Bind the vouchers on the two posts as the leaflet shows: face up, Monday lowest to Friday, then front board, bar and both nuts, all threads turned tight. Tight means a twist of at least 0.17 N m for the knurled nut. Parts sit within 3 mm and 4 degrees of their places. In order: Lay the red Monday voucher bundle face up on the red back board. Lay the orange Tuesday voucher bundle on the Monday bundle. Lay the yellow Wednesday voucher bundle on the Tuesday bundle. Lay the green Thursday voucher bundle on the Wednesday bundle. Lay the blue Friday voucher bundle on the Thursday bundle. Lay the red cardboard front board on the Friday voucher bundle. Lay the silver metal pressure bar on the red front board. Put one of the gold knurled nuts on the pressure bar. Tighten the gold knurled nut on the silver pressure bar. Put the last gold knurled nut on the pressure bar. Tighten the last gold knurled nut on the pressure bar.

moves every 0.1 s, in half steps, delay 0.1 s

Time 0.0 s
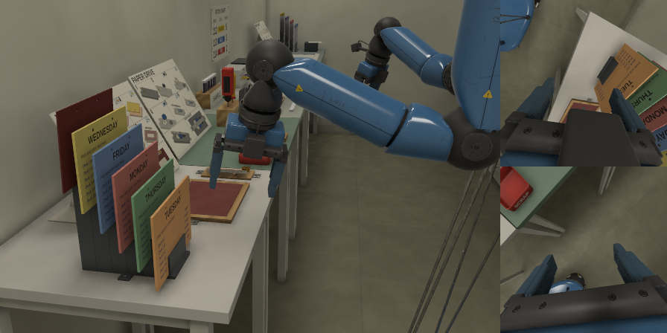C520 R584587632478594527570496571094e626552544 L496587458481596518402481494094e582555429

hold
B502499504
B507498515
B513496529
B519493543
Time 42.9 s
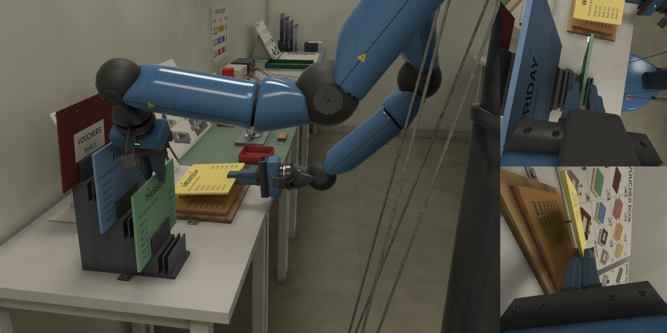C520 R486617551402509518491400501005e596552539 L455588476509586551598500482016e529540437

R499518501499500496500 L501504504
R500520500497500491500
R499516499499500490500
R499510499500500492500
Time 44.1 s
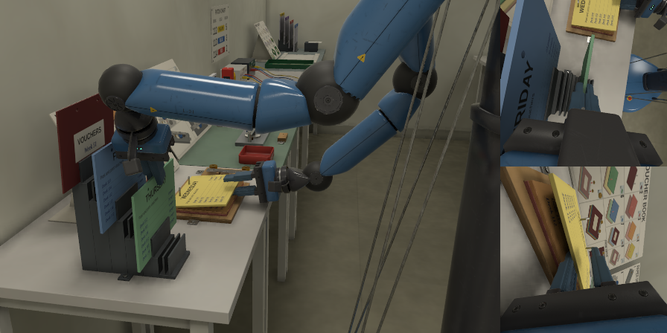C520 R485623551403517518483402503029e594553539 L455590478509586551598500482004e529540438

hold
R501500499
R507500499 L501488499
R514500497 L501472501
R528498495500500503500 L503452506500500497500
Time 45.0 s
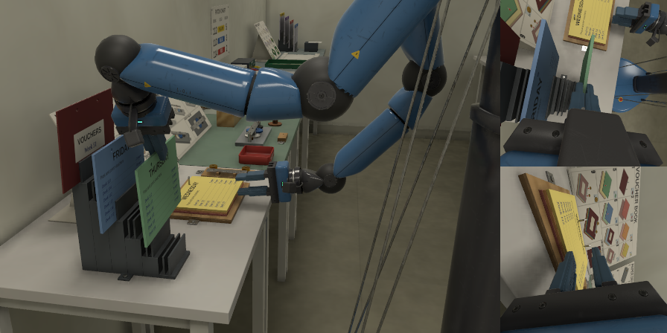C520 R493621548402512515488401502029e600551540 L458578482516584551598491485004e528539439

R530458471500486531500 L530482563501488463500
R527454468501484533500 L534490564501488463500
R527454468501484533500 L536494566501488463500
R529454467499484534500 L537496564501488463500
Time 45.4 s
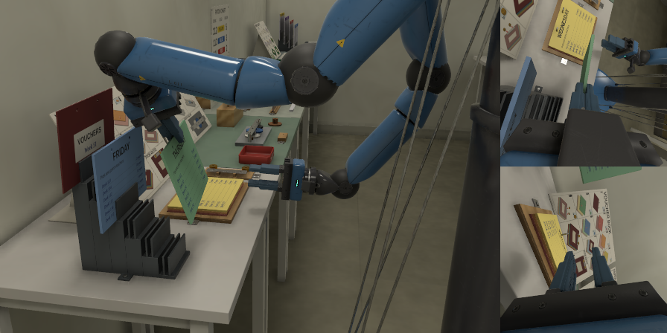C520 R500611542401490505510401502029e602551541 L465575496533578554593464493004e523534445

R532452467499484534500 L537496564499488465500
R532452467501484533500 L536498563499488465500
R530454468501484533500 L533498563501488463500
R527456471501484533500 L530498560501488463500
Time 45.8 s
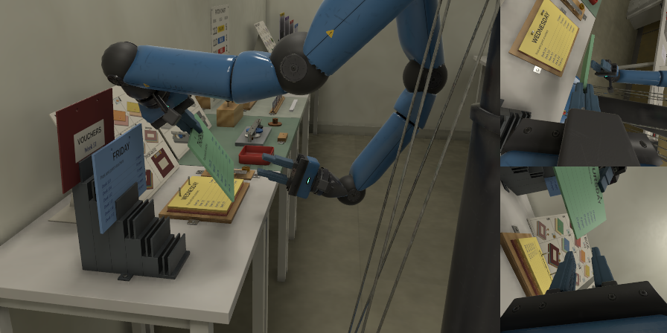C520 R507601535406466494534406505029e601551541 L473574510549566557580440501004e520531451

R520458472500486528500 L526496558499488465500
R505460476500490523500 L523494556499490465500
R489462480501492516500 L519492548499490467500
R476468487 L515490536500492477500
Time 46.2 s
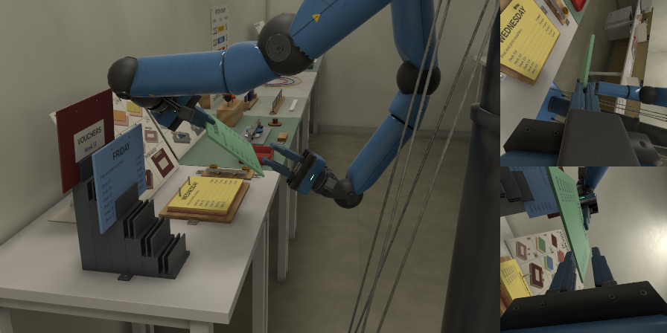C520 R510592529415449486550414509029e597552542 L478573523560551561560420507004e516524457

R470476492500500503472 L510492521500494486500
R475482494 L504496510
R485488496 L501498501500500497500
R493494498
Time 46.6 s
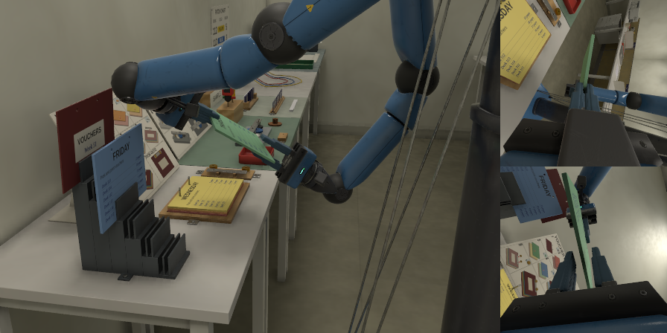C520 R504587527417447485552415509029e597552542 L480572527562546564552415510004e513520460

hold
hold
hold
hold
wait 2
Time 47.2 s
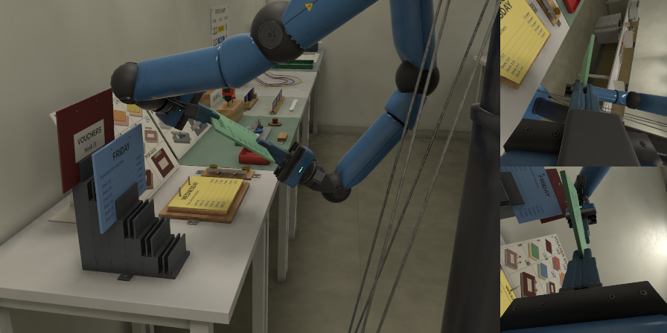C520 R503587527417447485552415509005e597552542 L480572527562545564552415509004e513520460

hold
R500502500 L499500501
hold
hold
hold
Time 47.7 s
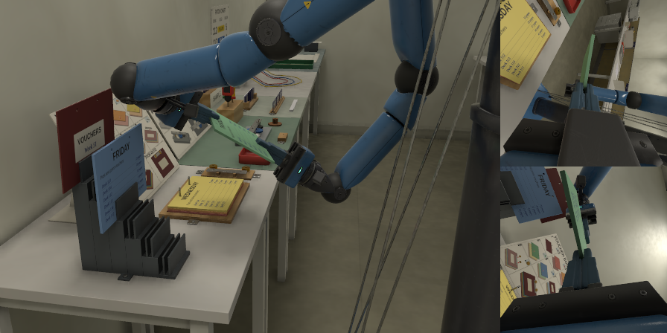C520 R503587527417447485553415509005e596552542 L480573527563546563552415509004e512519460

L499498499500500500512
hold
R503500500
hold
hold
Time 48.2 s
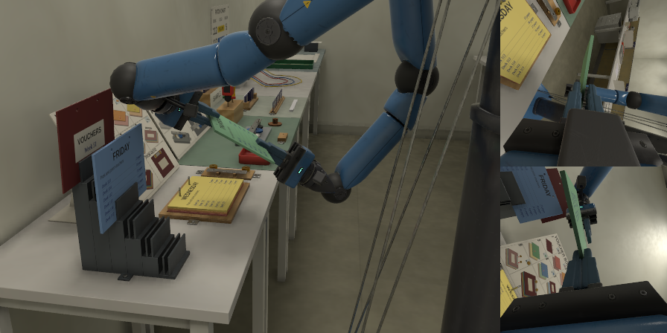C520 R503587527416447485552415509005e597552542 L479572527563546563552415509016e512518460

L496496493
L488488484
R503500500 L474480473501500504500
R506504500500500500500 L464476465501502510500
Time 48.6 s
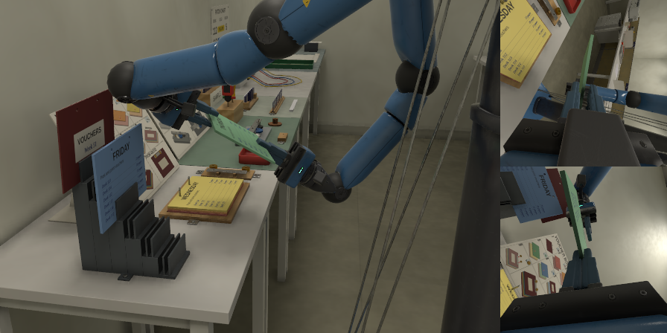C520 R504587527416447485552415509005e597552542 L478571526563546563552415509016e511518460

R506510506500502497500 L461474460498506518500
R504516510499504493500 L461474457497508525500
R498522518499506487500 L461478454500508531500
R491528522500508483500 L461480454501510535500
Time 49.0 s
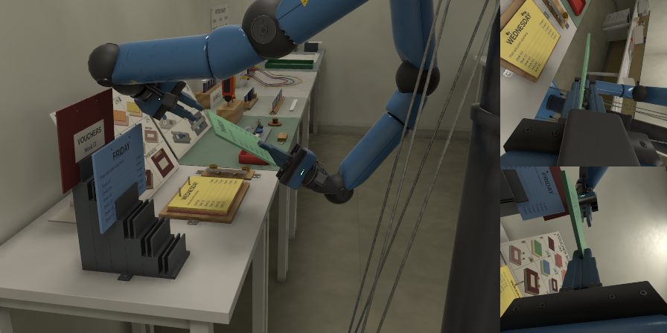C520 R504590529415450486550414509005e597552542 L470566517558554561563423508016e510518456

R485530525502512479500 L458484448501510535500
R483530525500512477500 L457488444501510535500
R483532525500512477500 L454490441501510535500
R481532527500514477500 L454492438501512535500
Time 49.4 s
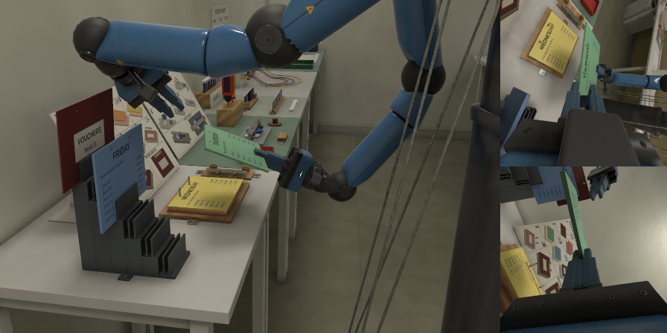C520 R502596534407463493536407505005e600551541 L460562506546568558582443502016e510521451

R483532528500512477500 L453492434501512535500
R483532528500512477500 L453494431501512535500
R484532527500514477500 L453494431499512534500
R484532527499512476500 L456494431499512534500
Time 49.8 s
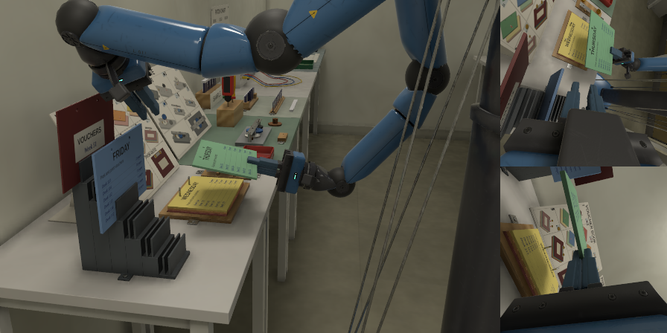C520 R497604540402480502520402502005e602551540 L450561491531578555594467494016e510522445

R484532527499512476500 L459494434498512535500
R484532527499512479500 L466498441498512533500
R487530524500512480500 L477506459498508524500
R488526522500510483500 L485512476498506518500
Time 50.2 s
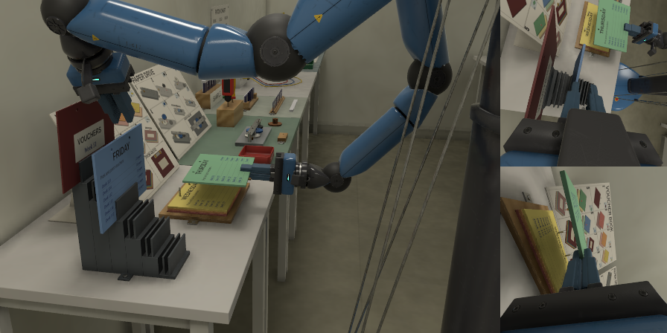C520 R494611546401498511502400501005e603550540 L441560477515584552599492485016e510523439

R491518517500508486500 L492514494
R494510511500506492500 L499514504
R499504504 L501510504499500501500
hold
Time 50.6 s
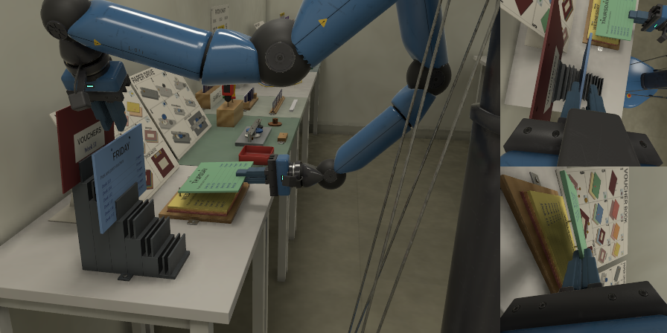C520 R492616549402509518491400501005e602551540 L439563474510585551598499482016e512525438

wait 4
R500498500
hold
R500498500
hold
hold
R496498501 L501504504
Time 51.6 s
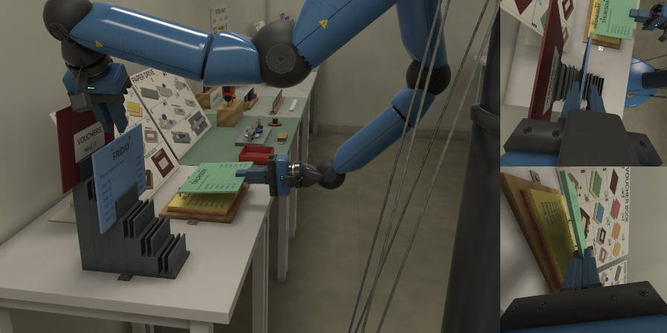C520 R492616550402509518491400501005e602551540 L439563474509586550598500482016e512525438

R489500503 L503508509
R482502504 L503518514
R476502504 L503526517501502499500
R474504505 L504528518
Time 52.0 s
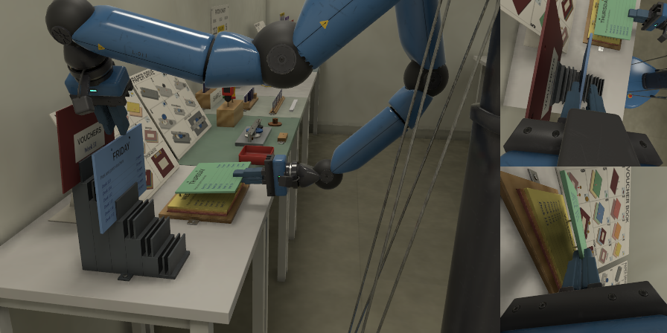C520 R489616550402509518491400501005e600551539 L439565476509586550598500482016e513526439

R479508504 L503526517
R486510503 L504522513
R494512500 L503512509501500501484
R499516499499500496500 L501504504
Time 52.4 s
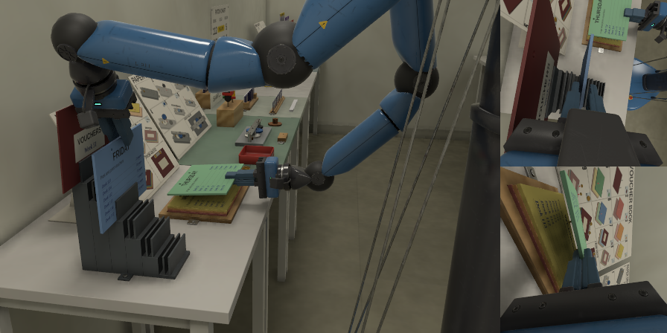C520 R485618551402509518491400501005e595553539 L440571480510585551598499481016e513526440

R500516500497500491500
R500512500499500493500
R500510500499500493500
hold
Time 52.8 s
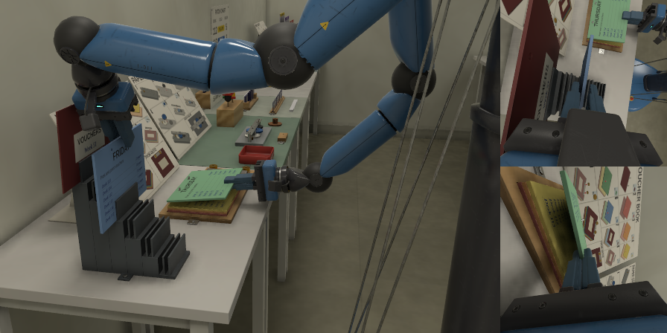C520 R484621551403514518487401502005e594553539 L440572480510585551598500481016e513526440

hold
hold
hold
hold
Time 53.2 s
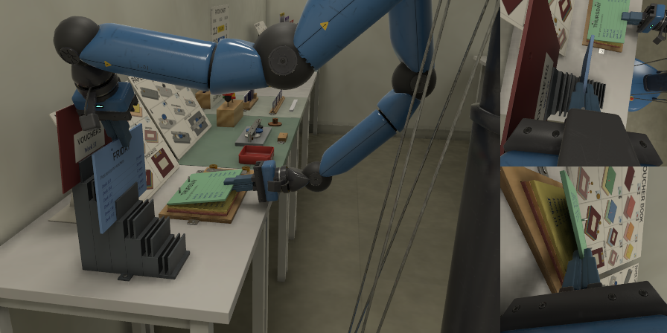C520 R484622551403516518485401503005e594553539 L440572480510585551598500482004e513526440

hold
R500500500500500500523
hold
R500498500
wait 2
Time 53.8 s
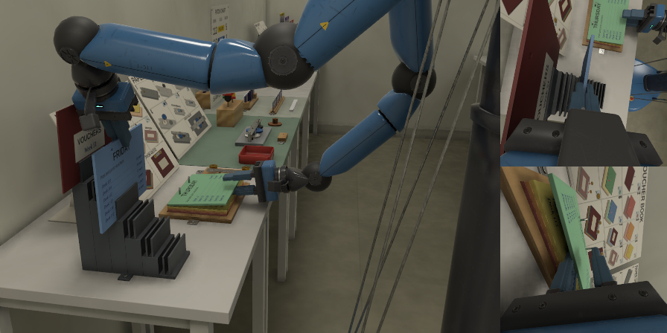C520 R484622551403516518484401503028e594553539 L440572480510585551598500481004e513526440

hold
R504500499 L500492500
R511500497 L500480500
R521498496501498501500 L503462503499498499500
R534496492500498503500 L506446509499498496500
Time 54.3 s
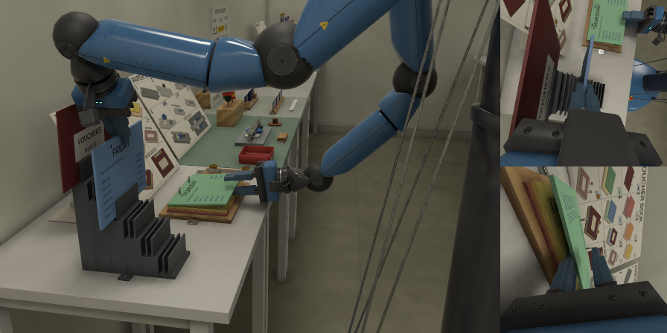C520 R485622551403515517485401503028e595553539 L440569480510585551598500482004e513526440

R541490488500498506500 L515444521500496489500
R541480482500494514500 L531456537500492477500
R539470477501490521500 L544478552501490466500
R534462472501486527500 L547492560499488465500
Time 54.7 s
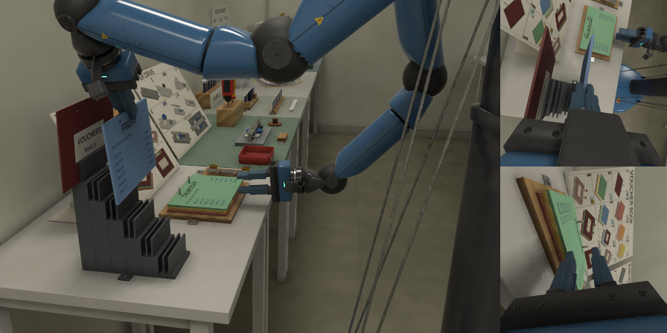C520 R494619548401508514492400502028e600551539 L444559486517584552598488486004e512525442

R529458469500484531500 L551506564499486465500
R527454468498484533500 L556516566501486463500
R530454468501484533500 L558522563501488463500
R533454468501484533500 L560524562501488463500
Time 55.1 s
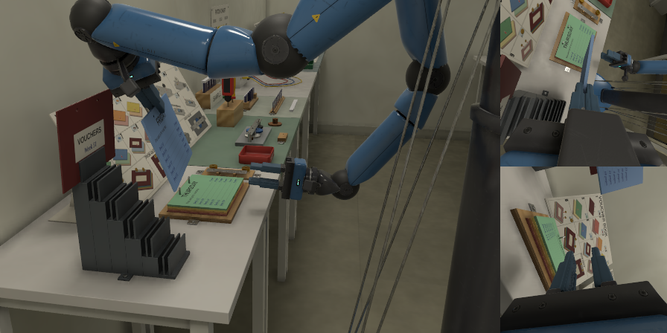C520 R501610541401486503514401503028e602551540 L456561501535577554592461496004e512524448

R532454467499484534500 L560526559501488463500
R532454467499484534500 L557526559502488465500
R530456468500486531500 L553526557501488463500
R527458471501486530500 L549526553501488463500
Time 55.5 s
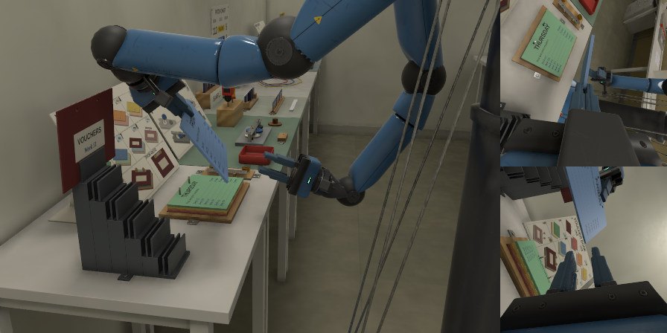C520 R508600534408462492538408506028e600551540 L469567514549565558578437504004e515525453

R515458475500488525500 L542522549499490465500
R496462479500492517500 L537516544501490466500
R482468484501494510500 L529510536500492472500
R470472490500498506500 L518506524499494482500
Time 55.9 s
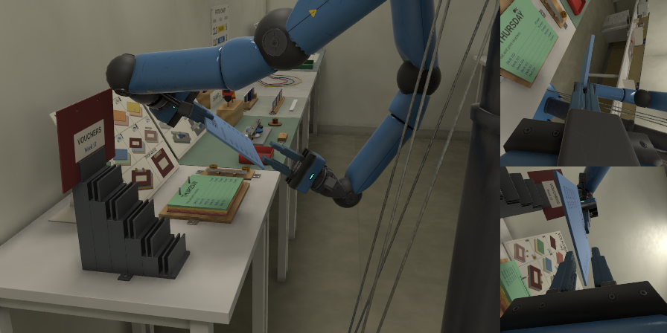C520 R509591529416448485551414509028e597552542 L478572525560550563558419509004e514522458

R470478492500500503472 L510500513499496490500
R479486495
R489492497 L501498499500500497500
hold
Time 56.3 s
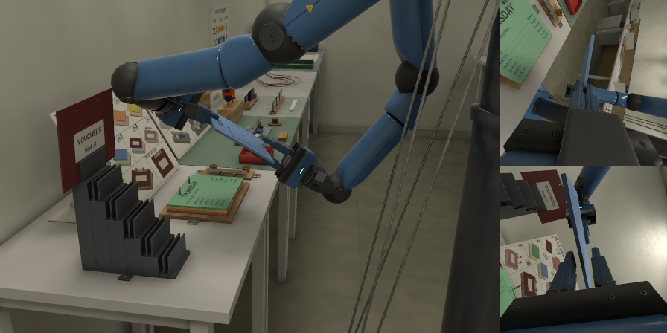C520 R504587527417447484553416509028e597552542 L479573527561546564552415511004e513520460

R500498500 L500498500
hold
hold
hold
hold
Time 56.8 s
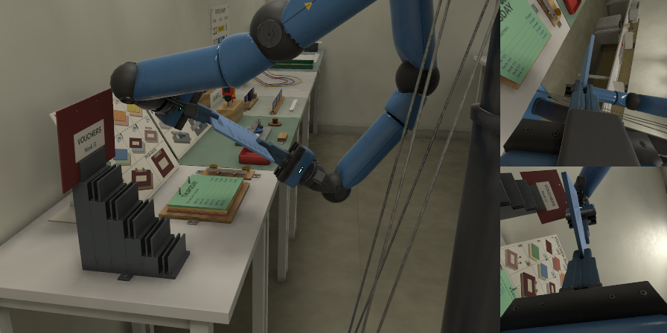C520 R504587527417447484552415510005e597552542 L479572527562546564552415510004e512519460

hold
L500500500500500500512
hold
L500500500
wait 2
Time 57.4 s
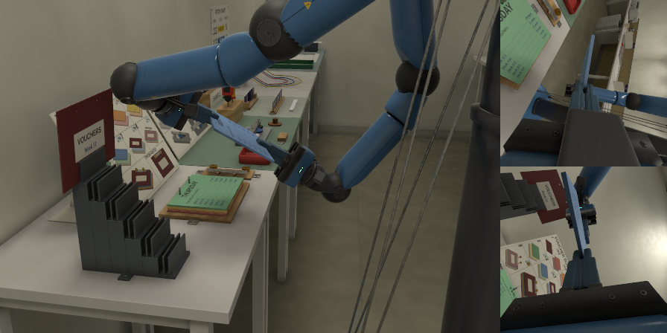C520 R504587527417447484552415510005e597552542 L479572527562545564552415510011e512519460

hold
L496498496
L489492489
R501500501 L478482477500500503500
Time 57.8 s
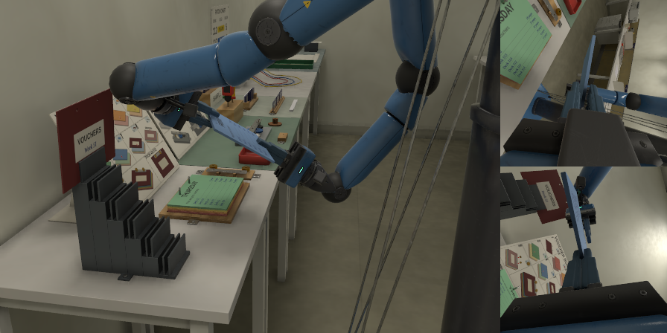C520 R504587527417447484552415509005e597552542 L479572527562546564552415510016e512518460

R504502501500500500500 L465472467500502508500
R506506503500502497500 L454464461500504517500
R507512507500502494500 L447460460498508524500
R501520513500504492500 L444458457500510531500
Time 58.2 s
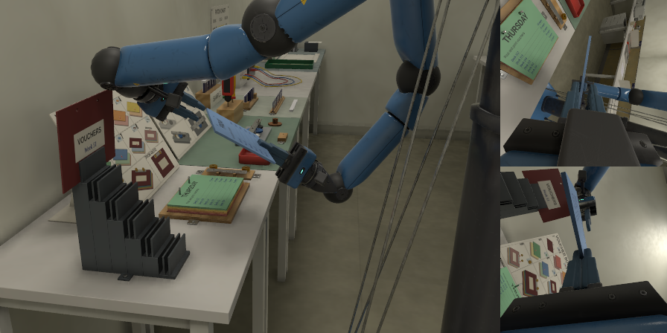C520 R504588528416448485551414509005e597552542 L470566519559551562560420509016e509517457

R494526520500508486500 L444456457501510535500
R487528524499512482500 L443458455501510535500
R485530525499512479500 L440458452501510535500
R483532525500512477500 L439460448501510538500
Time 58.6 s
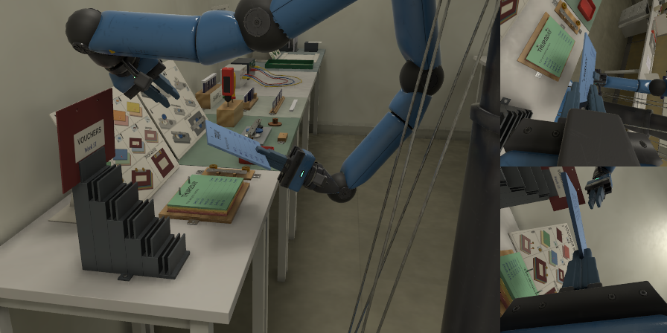C520 R503594532409459491541409506005e599552541 L457557509548565558579438504016e506514453

R483534528502512476500 L439462445501512538500
R484532527500512477500 L439464442501512535500
R484532527499512476500 L440466441501512535500
R481532527499512476500 L442470440499512537500
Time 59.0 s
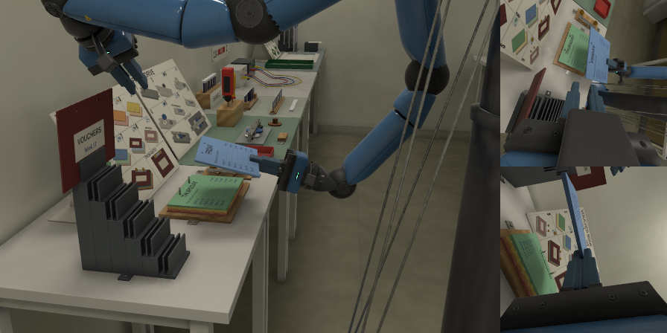C520 R499602538403476499524403503005e601551540 L444548497533576555593463496016e503511449

R484532527500514477500 L443472438499512537500
R484532527500514477500 L446478438499512537500
R484532527500512477500 L449482441498512535500
R485530525499512479500 L457490453498510530500
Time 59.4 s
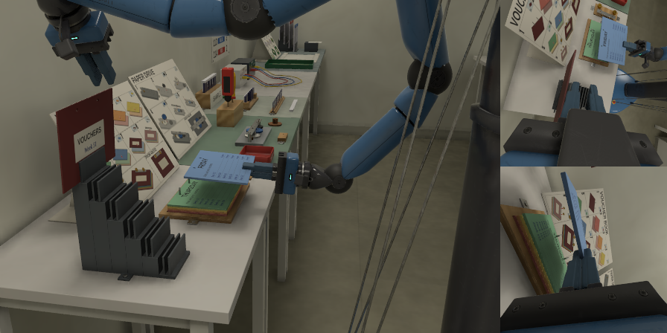C520 R495609544401494509506400501005e603550540 L431543483516583553599490487016e500509443

R487528524500510480500 L469502468498508524500
R491522520502508484500 L482512487498504516500
R494514514502506490500 L492516500500502508500
R496508507500504494500 L500514506500500503500
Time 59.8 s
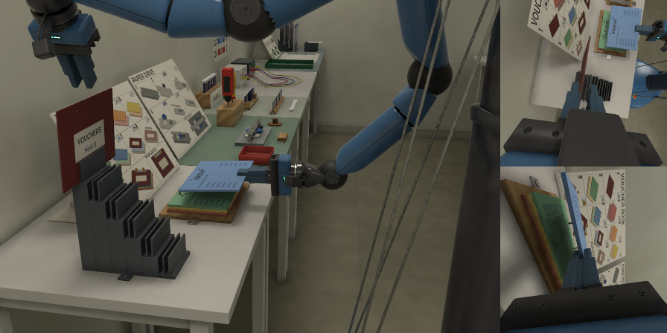C520 R492615549402507516493400501005e603550539 L425544478505586551598505482016e500509440

hold
hold
hold
R497498500 L500504500
R491498503 L500510503
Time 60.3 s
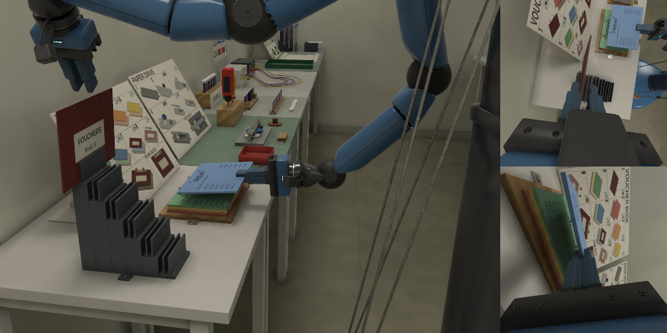C520 R492616549402509517491400501005e602551539 L425545478505586551598505482016e501510440

R482500504499500501500 L500518508
R474502505 L501526513
R474504505 L501528516
R479508504 L501528516
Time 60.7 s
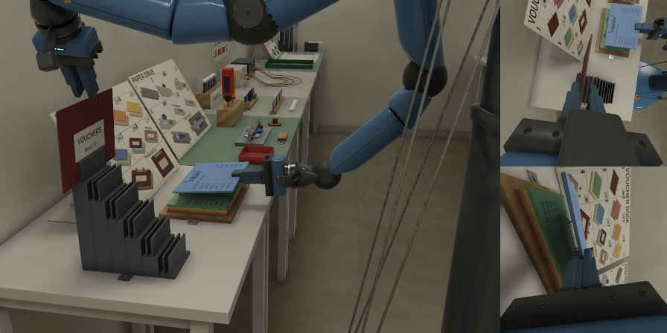C520 R488616550402509517491400502005e599551539 L425549480505586551598505482016e501510441

R487510501 L503520511
R496512501 L504512507500500500484
R499510501499500496500
R500510500499500493500 L500502500
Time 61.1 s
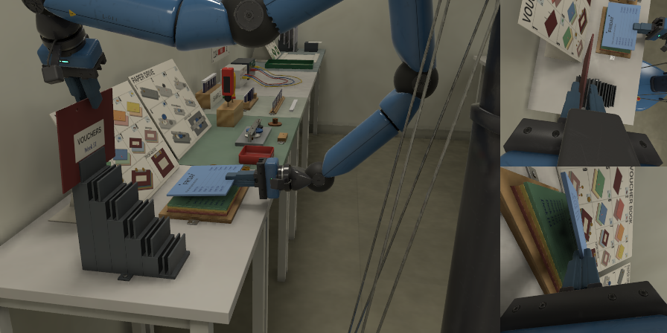C520 R485619551402509517491400502005e595553539 L426554483505586551598505482016e502511442

R500508500499500493500
R500506500499500493500
L500498500
hold
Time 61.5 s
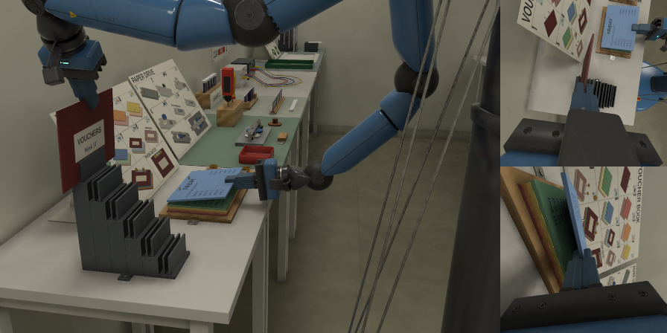C520 R485621551403515517485401503005e595552538 L426554483505586551598505482002e502511442

hold
R501498499500500500524
hold
hold
hold
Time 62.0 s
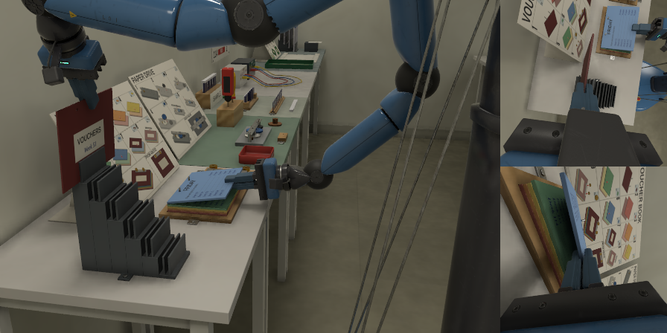C520 R485621551403516517485401503014e596552538 L425554483505586551598505482002e502511442

R500500500
hold
R503498500 L501492499
R510498499 L503482500
R518500496 L504468501
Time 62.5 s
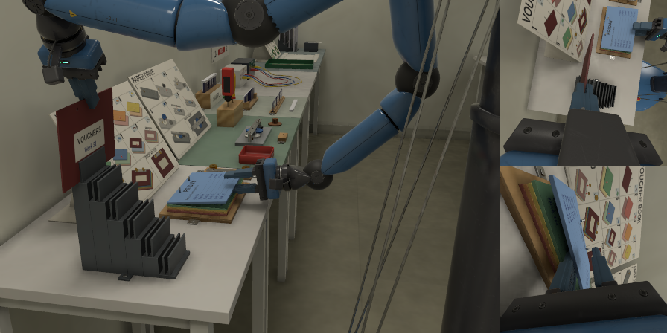C520 R485621551403515517485401503029e596552538 L426554483505586551598505482002e502511442

R530498493 L510454504500500494500
R537492489500496506500 L520452514500496489500
R538486485500494511500 L534462526499494482500
R537478481500492517500 L548482538500492472500
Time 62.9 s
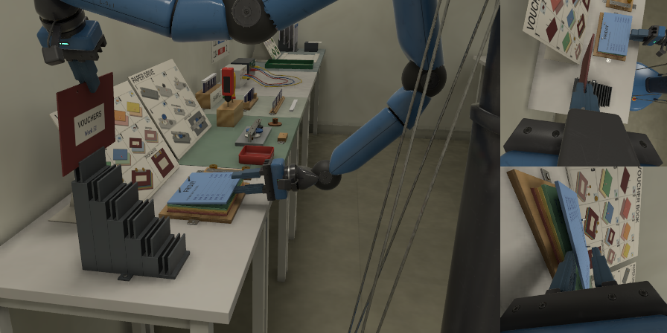C520 R490620549402514516486401503029e600551539 L427545484507585551599503483003e501510443

R533468476500490523500 L556498546502490465500
R527462474501488527500 L557516550502490465500
R526462472501486530500 L556528552499490465500
R525462471501486530500 L556536552499490465500
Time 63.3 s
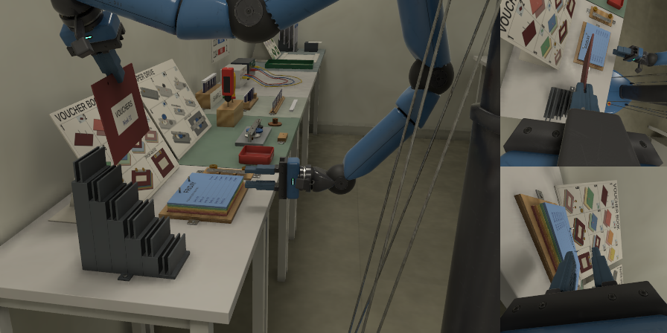C520 R498614545400498509502400502029e603550539 L438545493523582553597480490002e502511447

R526460469500486528500 L557542553502490465500
R529460469500486528500 L560546553502490465500
R530460471500486531500 L563548553501490466500
R529460472500486531500 L563550550501488466500
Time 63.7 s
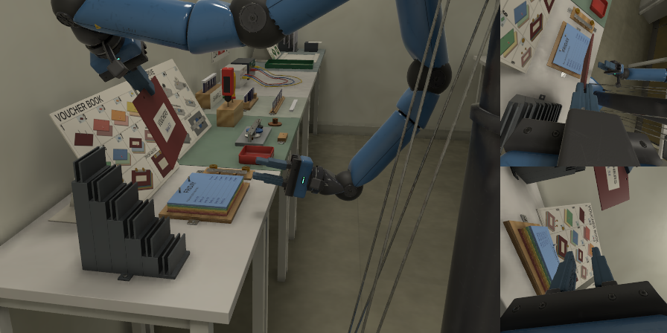C520 R504605538403477498523403504029e603551540 L451554505540573556589454497002e505513452

R529460472501486530500 L564550549501488463500
R524462474501488527500 L564548549499488465500
R517464475500488525500 L566544548501490466500
R505466479500490520500 L563536545501490466500
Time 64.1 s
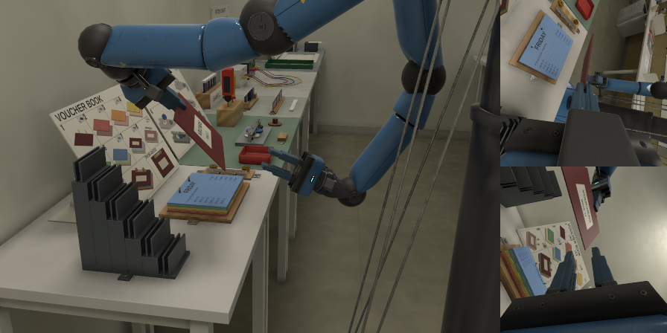C520 R510597532411457489543410507029e599551541 L465565517553561560573432504002e509517456

R489468483501494513500 L557526539499492470500
R479470487501496507500 L546520530499494476500
R472476491500498503500 L534512520499494482500
R473482493500500500472 L518504510
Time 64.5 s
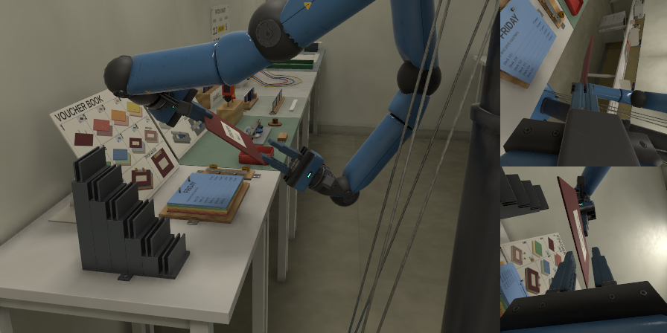C520 R508590528417447484552415509029e598552542 L477572525561548563556417509002e512519459

R480488494 L507500504500500497500
R490492498
hold
hold
